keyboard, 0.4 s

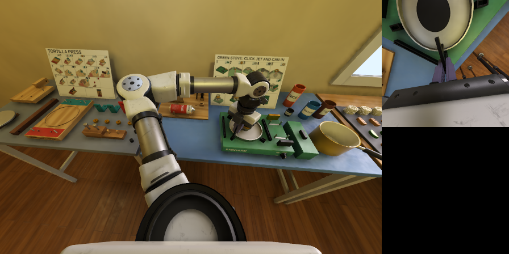R 207 446 360, 1 100 0, 64 -1 -77, 6. Base. Head 0 50. Camera 566, 0 77 64, 100 0 0

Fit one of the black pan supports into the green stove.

> f10 x6
